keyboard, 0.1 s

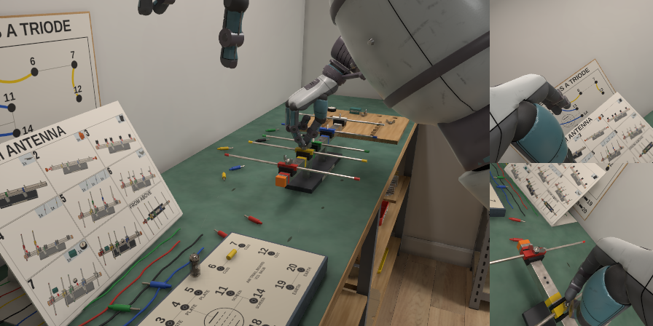R 156 364 1088, 0 100 0, -99 0 -12, 0, tips 14 51 149, 26 67 153, 9 54 90. L -71 45 606, -34 91 25, 72 42 -54, 119, tips 21 14 152, 30 -130 154, 6 -130 154. Base. Camera 498, 0 37 93, 100 0 0

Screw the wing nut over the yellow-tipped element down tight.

R> z3
